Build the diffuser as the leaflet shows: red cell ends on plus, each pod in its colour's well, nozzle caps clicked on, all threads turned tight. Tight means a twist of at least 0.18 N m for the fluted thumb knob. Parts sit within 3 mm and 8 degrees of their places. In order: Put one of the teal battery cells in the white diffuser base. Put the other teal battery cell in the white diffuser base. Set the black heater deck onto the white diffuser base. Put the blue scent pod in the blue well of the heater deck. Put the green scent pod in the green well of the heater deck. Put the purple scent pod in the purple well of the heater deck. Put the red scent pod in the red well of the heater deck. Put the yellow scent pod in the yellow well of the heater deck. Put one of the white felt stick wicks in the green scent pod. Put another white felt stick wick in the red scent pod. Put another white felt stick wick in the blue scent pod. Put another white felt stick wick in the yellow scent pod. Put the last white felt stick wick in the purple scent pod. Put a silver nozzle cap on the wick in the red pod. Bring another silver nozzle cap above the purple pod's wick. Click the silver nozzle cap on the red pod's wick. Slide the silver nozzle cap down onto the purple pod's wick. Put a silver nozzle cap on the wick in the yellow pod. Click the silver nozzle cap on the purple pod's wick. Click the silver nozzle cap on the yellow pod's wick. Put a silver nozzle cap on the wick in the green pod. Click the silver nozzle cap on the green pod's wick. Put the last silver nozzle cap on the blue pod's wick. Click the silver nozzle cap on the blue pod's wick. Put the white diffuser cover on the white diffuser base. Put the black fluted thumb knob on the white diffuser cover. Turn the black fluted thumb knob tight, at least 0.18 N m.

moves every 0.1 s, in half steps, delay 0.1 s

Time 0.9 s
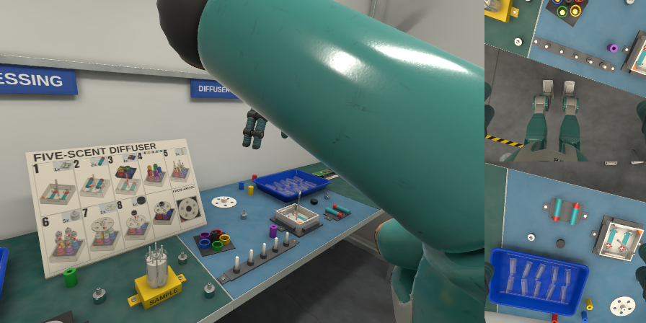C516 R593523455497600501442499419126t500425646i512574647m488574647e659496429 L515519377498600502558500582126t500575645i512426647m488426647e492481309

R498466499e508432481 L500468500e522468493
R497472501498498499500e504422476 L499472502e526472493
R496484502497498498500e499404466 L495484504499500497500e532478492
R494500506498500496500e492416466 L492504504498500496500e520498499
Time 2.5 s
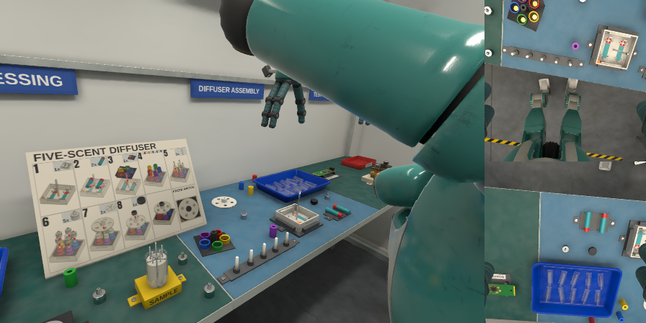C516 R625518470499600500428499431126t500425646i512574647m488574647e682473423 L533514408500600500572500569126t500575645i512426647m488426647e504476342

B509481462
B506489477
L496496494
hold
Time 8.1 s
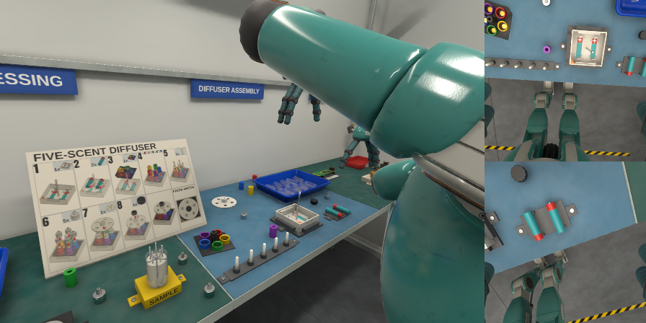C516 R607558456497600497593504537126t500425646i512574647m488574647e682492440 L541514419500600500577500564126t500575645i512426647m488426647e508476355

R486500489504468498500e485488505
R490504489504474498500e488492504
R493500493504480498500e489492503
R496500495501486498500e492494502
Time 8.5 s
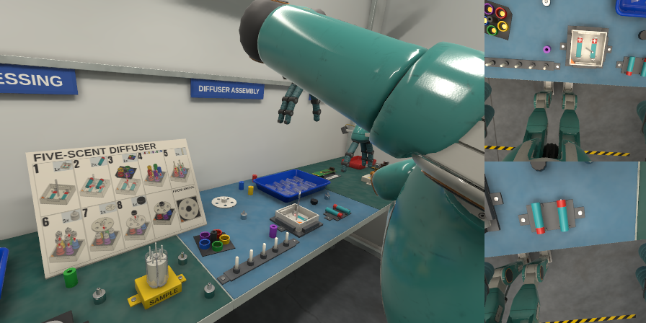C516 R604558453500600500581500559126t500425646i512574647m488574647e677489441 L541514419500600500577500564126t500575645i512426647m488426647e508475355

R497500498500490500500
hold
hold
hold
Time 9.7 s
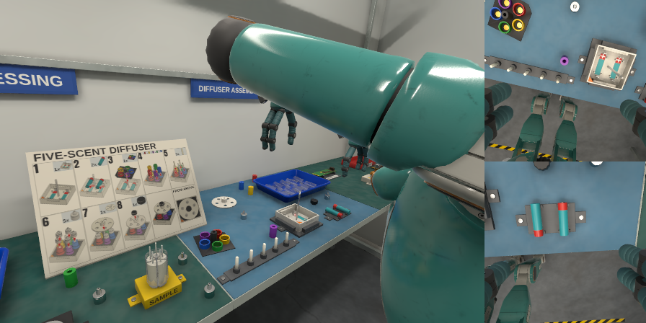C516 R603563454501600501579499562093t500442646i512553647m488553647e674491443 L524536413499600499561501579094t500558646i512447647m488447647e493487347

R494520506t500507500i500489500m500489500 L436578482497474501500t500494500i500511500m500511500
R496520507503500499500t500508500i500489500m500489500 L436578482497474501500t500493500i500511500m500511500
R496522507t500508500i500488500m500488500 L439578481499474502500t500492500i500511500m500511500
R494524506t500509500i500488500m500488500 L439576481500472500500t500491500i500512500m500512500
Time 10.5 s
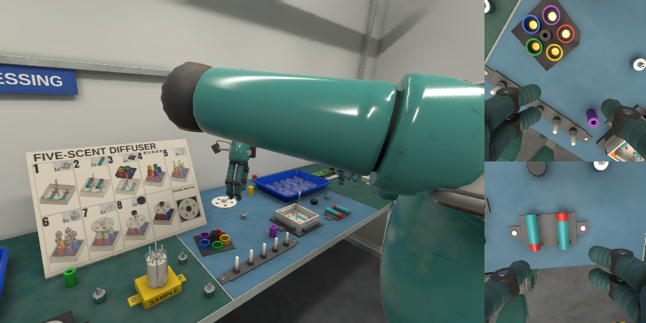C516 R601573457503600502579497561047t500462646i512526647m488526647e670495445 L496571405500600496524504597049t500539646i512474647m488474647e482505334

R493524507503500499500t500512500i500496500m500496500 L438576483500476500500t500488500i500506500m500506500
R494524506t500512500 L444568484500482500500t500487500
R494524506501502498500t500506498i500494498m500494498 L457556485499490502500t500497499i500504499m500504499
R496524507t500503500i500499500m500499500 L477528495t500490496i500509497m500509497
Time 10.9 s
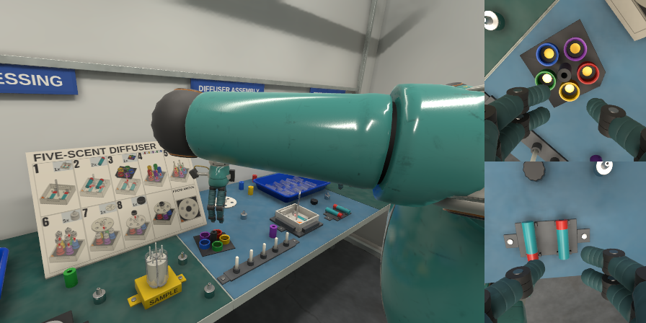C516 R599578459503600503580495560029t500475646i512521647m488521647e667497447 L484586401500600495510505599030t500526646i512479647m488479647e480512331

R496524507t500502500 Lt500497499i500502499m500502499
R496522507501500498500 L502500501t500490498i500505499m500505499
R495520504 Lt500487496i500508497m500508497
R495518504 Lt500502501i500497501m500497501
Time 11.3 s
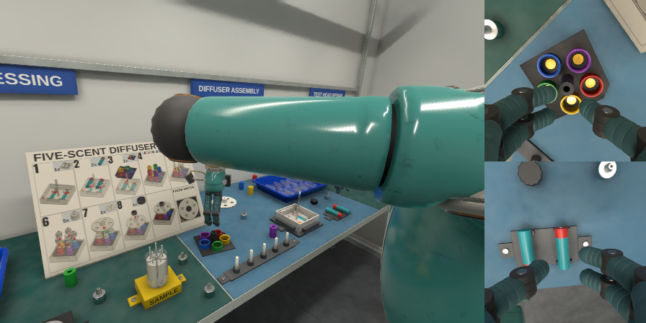C516 R598583460505600504580494560027t500477646i512521647m488521647e665500448 L483587401500600495510505599014t500517643i512486645m488486645e480513331

R497516505 Lt500504503i500494502m500494502
R497516505503500499500 Lt500507503
R497516505
R496514502
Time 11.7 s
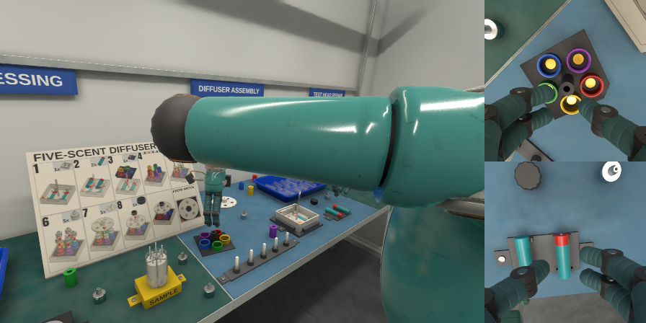C516 R597587461505600505580493560026t500477646i512521647m488521647e663502448 L483587401500600495510505599024t500521645i512481647m488481647e480513331

R496514502500502500500
hold
hold
hold
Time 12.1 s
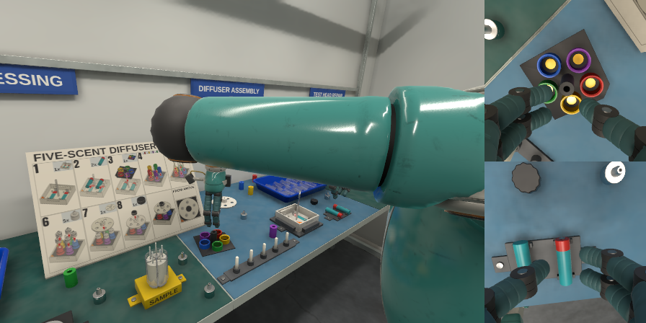C516 R597589461505600505580493559026t500477646i512521647m488521647e662503449 L483587401500600495510505599024t500521645i512480647m488480647e480513331

R506508499
R509518496499498497500
R507530497
R501536498500500500500
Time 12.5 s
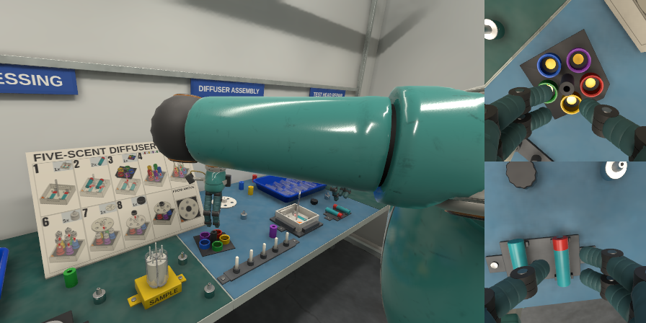C516 R598593461506600505580492560026t500477646i512521647m488521647e662504449 L483587401500600495510505599024t500521645i512480647m488480647e480513331

R500536500
R500532500t500504500i500497500m500497500
R501530498t500504499i500496499m500496499
R502528501t500503500i500497500m500497500
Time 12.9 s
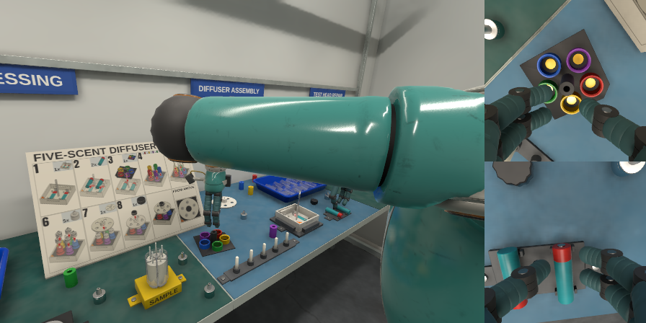C516 R598600461506600505580492560022t500480645i512519647m488519647e661508449 L483587401500600495510505599024t500521645i512480647m488480647e480513331

R499516502t500505499i500496499m500496499
Rt500499500i500501500m500501500
Rt500502500i500496500m500496500
Rt500503500i500501500 L500500500
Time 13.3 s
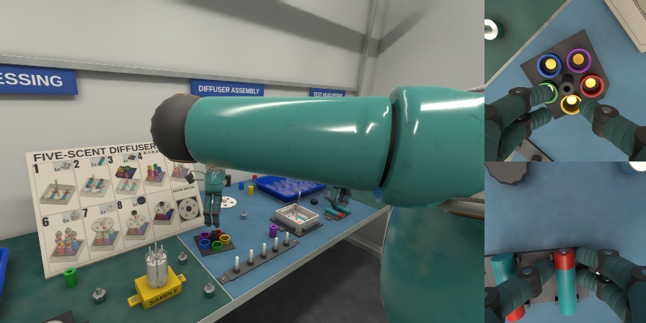C516 R598602461506600505580493560018t500482645i512517646m488517646e660509449 L483587401500600495510505599024t500521645i512480647m488480647e480513331

Rt500503501m500496500
Rt500499501i500499500m500499500
Rt500506497i500492498m500494497
Rt500514494i500486496m500487495
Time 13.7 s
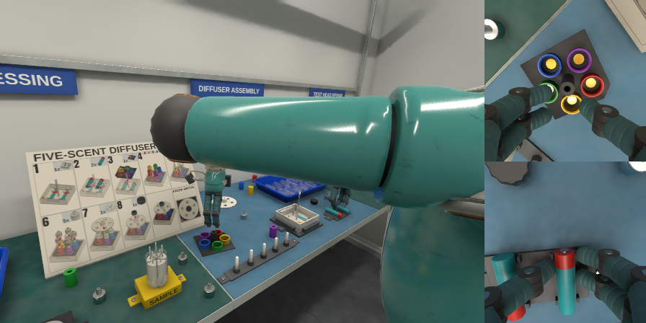C516 R598602461506600505580493560016t500483645i512517646m488515647e660509449 L483587401500600495510505599024t500521645i512480647m488480647e480513331

Rt500520491i500484494m500484493
hold
Rt500519491m500484494
Ri500488496
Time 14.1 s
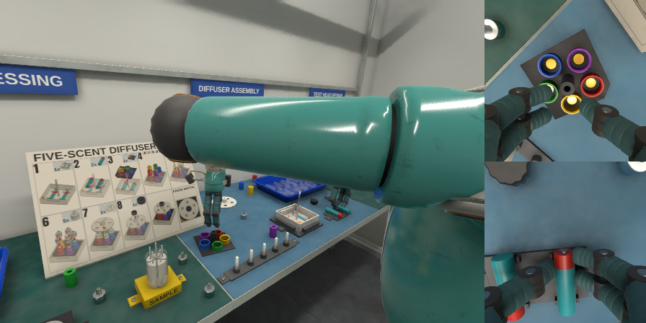C516 R598602461506600505580492560011t500485645i512513645m488514646e660509449 L483587401500600495510505599024t500521645i512480647m488480647e480513331

hold
R501502498
R503494499
R500482500
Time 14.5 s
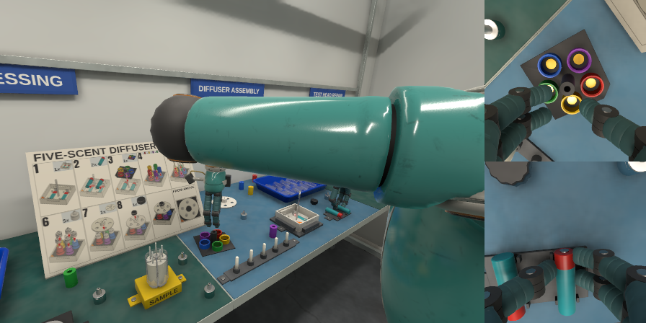C516 R598601461506600505580492560011t500485644i512513646m488514647e661509449 L483587401500600495510505599024t500521645i512480647m488480647e480513331

R490458496e496474500
R479438492499500497500
R463422487501500494500
R446414481501500494500
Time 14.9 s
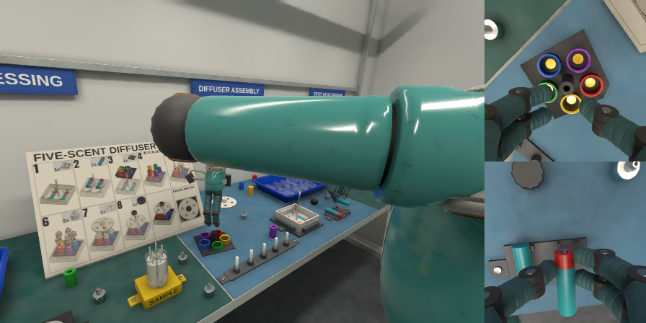C516 R594589459508600505580491560012t500485644i512514646m488514647e658503449 L483587401500600496510505599024t500521645i512480647m488480647e480513331

R437414477501498491500
R431418474501498491500
R427426474501498491500
R421434472504498490500
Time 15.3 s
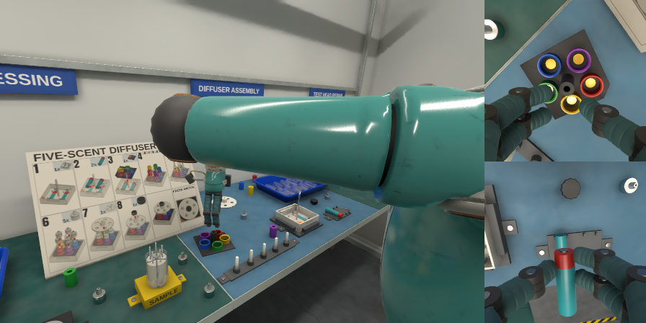C516 R579571454514599506578485561012t500485644i512514646m488514647e644497450 L483587401500600495510505599024t500521645i512480647m488480647e480513331

R412450467505498489500
R404472464503498488500i500486494m500483492e385488480
R412516467502498489500
R426556471503498492500
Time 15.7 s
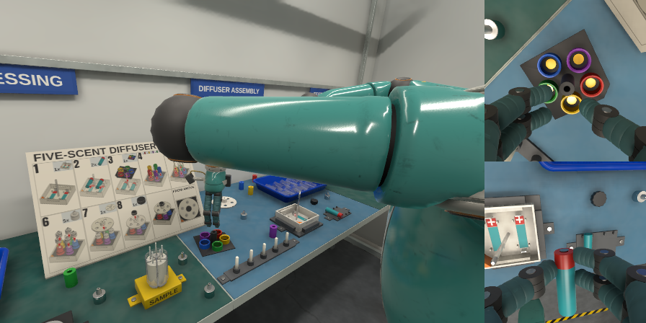C516 R559565446522597509576477561012t500485644i512514646m488514646e620496446 L483587401500600495510505599024t500521645i512480647m488480647e480513331

R451586481501500494500
R471600489
R487598494
R494582499
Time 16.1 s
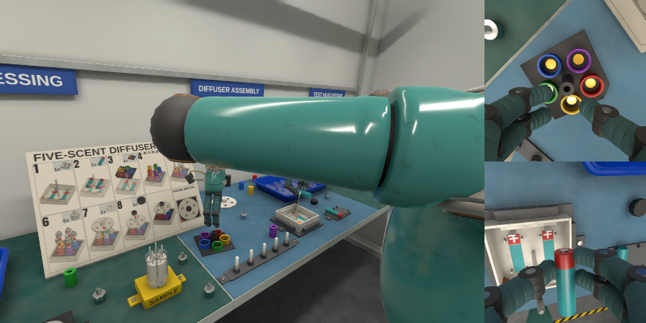C516 R552585443526596510575474561012t500485644i512514646m488514646e608508442 L483587401500600495510505599024t500521645i512480647m488480647e480513331

R498546499
R498514499
R500500500
hold
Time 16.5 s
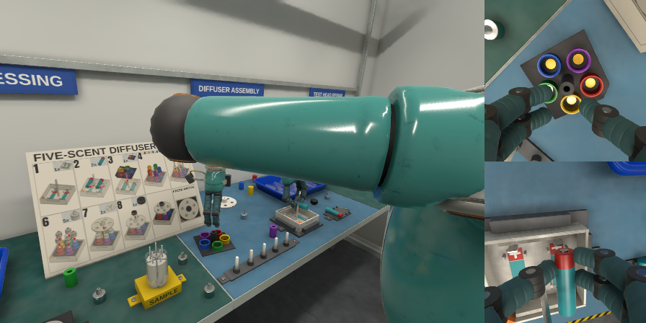C516 R551591443525596510575474561012t500485644i512514646m488514646e607511442 L483587401500600496510504599024t500521645i512480647m488480647e480513331

R503502499
R506510494503498502500
R511520490505498503500
R507522493503498502500
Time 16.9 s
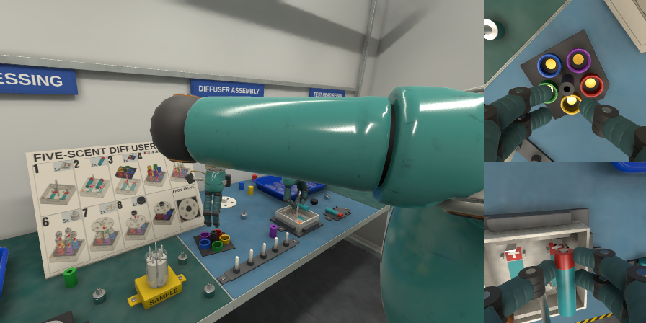C516 R553594442524596512575474561012t500485644i512514646m488514646e609512443 L483587401500600495510505599024t500521645i512480647m488480647e480513331

R501520498
R499512502
R498506503
R496504502503500502500
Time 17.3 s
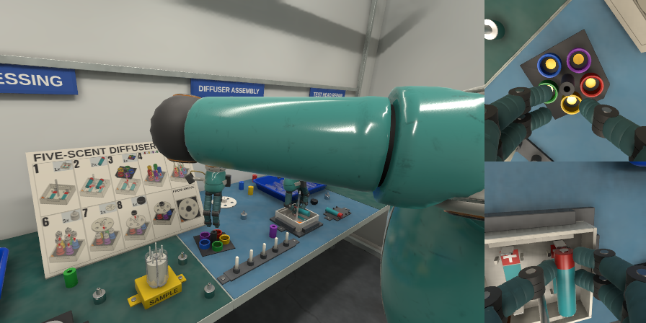C516 R553597442523596513574474562012t500485644i512514646m488514646e608514442 L483587401500600495510505599024t500521645i512480647m488480647e480513331

R499506502507500504500
R500506500509500508500
R501506498513500510500
R501504498509500508500
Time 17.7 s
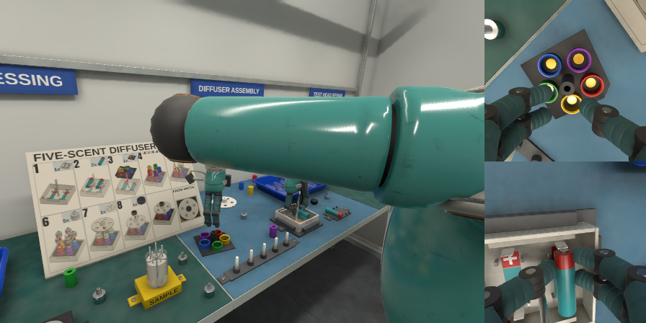C516 R553598442518596519575474560012t500485644i512514646m488514646e610513443 L483587401500600495510505599024t500521645i512480647m488480647e480513331

hold
hold
Rt500513495i500489496m500487495
Rt500505499i500496499m500495499
Rt500499500i500501500m500501500
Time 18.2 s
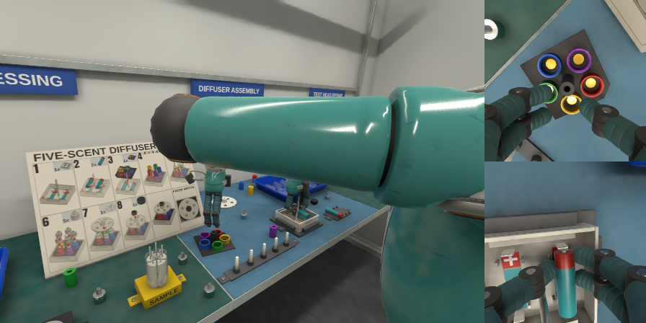C516 R553598442517596520576474560012t500485644i512514646m488514646e610513443 L483587401500600495510505599024t500521645i512480647m488480647e480513331

Rt500498500i500502500m500502500
Rt500497500i500503500m500503500
Rm500503500
Rt500499499
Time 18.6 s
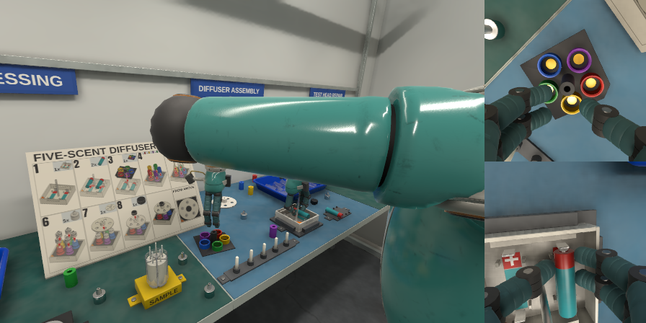C516 R553598442517596520576474560018t500481645i512517646m488516646e610513443 L483587401500600495510505599024t500521645i512480647m488480647e480513331

Rt500501499m500503500
R502500501
R501492503m500503501
R502484501500502500500t500501501i500497500
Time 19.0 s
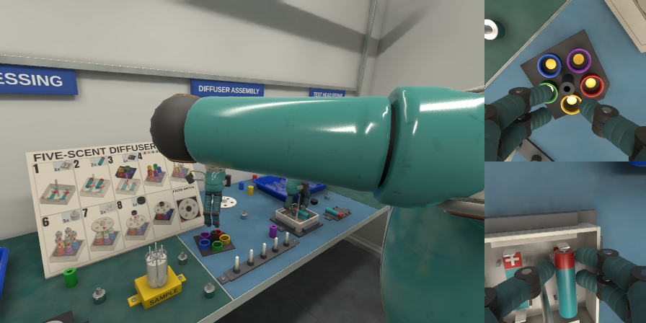C516 R553597442517596520576474560018t500482644i512517646m488517646e610513443 L483587401500600495510505599024t500521645i512480647m488480647e480513331

R503478499494510506500t500497501i500496500m500502501
R507476497488520511500t500497501i500495500
R508486495489538514500i500495500
R508496495489558514500t500499500i500498500
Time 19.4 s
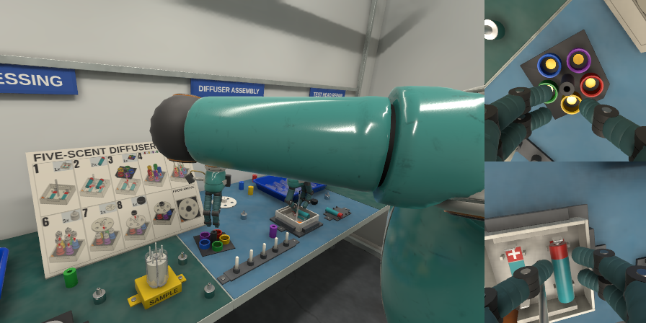C516 R554593441513598512587483547019t500480645i512513646m488519647e616511446 L483587401500600496510504599024t500521645i512480647m488480647e480513331

R508500495492566514500t500505499i500497499m500495499e529502511
R508500495493566515500t500503500i500498500m500496500e531498510
R506500494495560516500t500504500m500495500
R506500494498554515500t500503501m500496501
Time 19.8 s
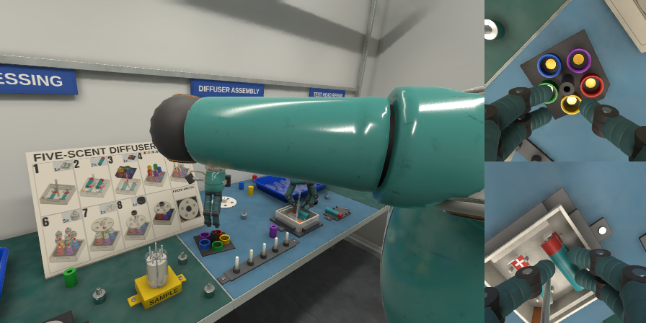C516 R555593440504600502600496501013t500483645i512510646m488515647e623511448 L483587401500600496510504599024t500521645i512480647m488480647e480513331

R505508496499532509500t500504500m500495500
R503516499499510502500t500504500
R500528500m500499500
R500538500t500507497i500494498m500494498
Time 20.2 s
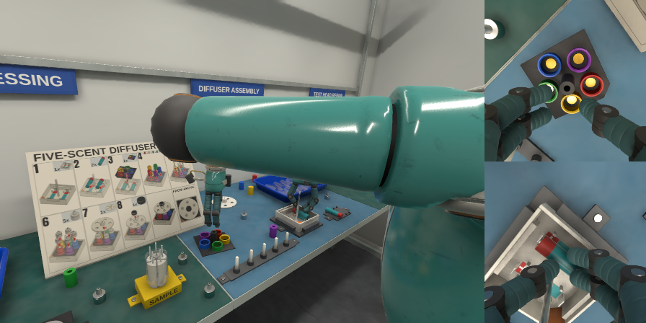C516 R556595439500600501599500486006t500487645i512510646m488510645e625513449 L483587401500600496510504599024t500521645i512480647m488480647e480513331

R502534501t500513494i500489495m500490497
Rt500514493i500488494m500490497
Rt500511495i500490496m500496499
Rt500506498i500492498m500501501
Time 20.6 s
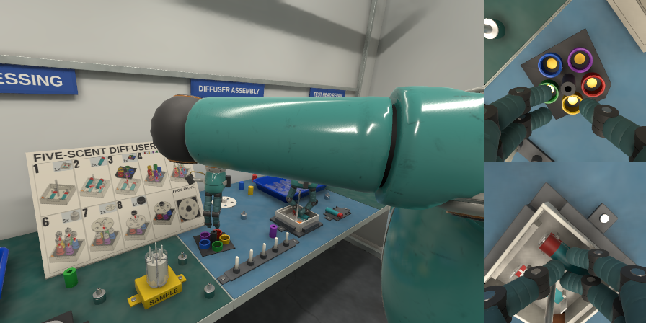C516 R555597439500600501599500487000t500491643i512509645m488501642e625514448 L483587401500600495510505599024t500521645i512480647m488480647e480513331

R506514501t500501500i500495499m500505502
R506492501t500500501i500496499m500506502
R506464501t500500501m500505502
R507430504t500497501i500502501m500506502
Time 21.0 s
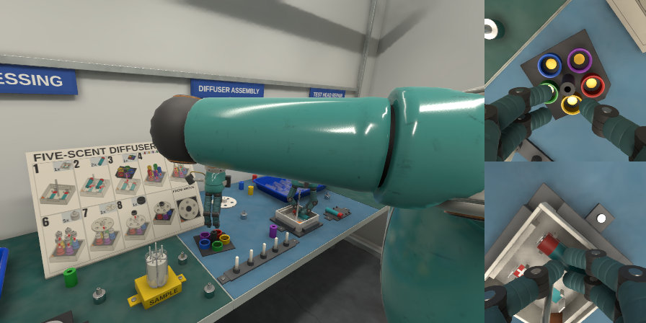C516 R556594439501600501599499486000t500491643i512506645m488506645e626512449 L483587401500600495510505599024t500521645i512480647m488480647e480513331

R514412504501496498500t500491502i500510502m500510502
R540418508499480497500t500488502i500515502m500513502
R564438514499460494500t500490501i500513501m500511501
R584478519499442494500
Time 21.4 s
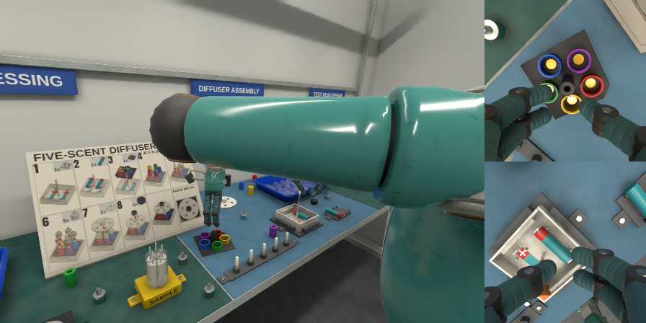C516 R564577441502600501600498502021t500480645i512518647m488518647e635502450 L483587401500600496510504599024t500521645i512480647m488480647e480513331

R595518521499432494500
R593548520501432494500e575504500
R586560518501438494500
R573558515500456496500
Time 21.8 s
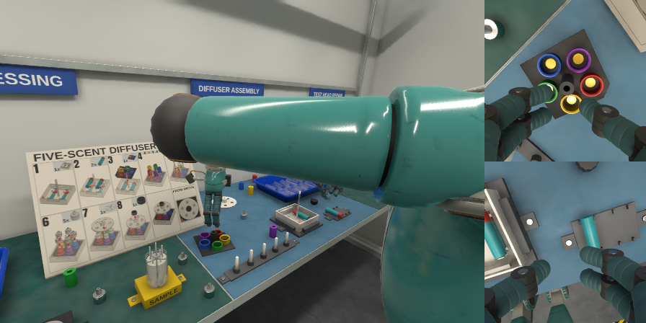C516 R585585446505600504586494550026t500478645i512521647m488521647e652502450 L483587401500600496510504599024t500521645i512480647m488480647e480513331

R556550511499474497500
R532530506501488498500
hold
R500502500
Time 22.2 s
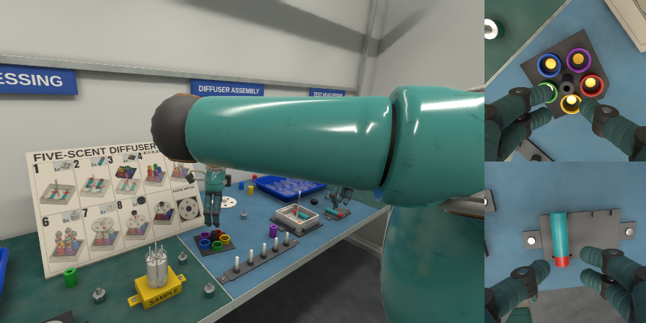C516 R593592447506600505580492560026t500478645i512521647m488521647e658505450 L483587401500600496510504599024t500521645i512480647m488480647e480513331

hold
hold
hold
R501508498
R502520497
